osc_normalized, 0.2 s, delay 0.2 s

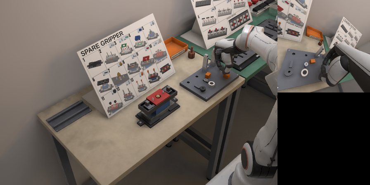R 463 -286 69, 5 -2 -100, 88 -48 6, 1, tips 24 49 155, 26 80 157, 9 62 95, -14 59 85, -30 57 77. Base. Camera -168 690 942, 58 -46 -67, -65 -76 -4

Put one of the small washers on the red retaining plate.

[0.001, -0.001, 0.014, 0.000, 0.000, 0.000, 1.00, 0.000, 0.000, 0.000, 0.000, 0.000, 0.000, 0.000, 0.000, 0.000, 0.000, 0.000, 0.000, 0.000, 0.000, 0.000, 0.000, 0.000, 0.000]
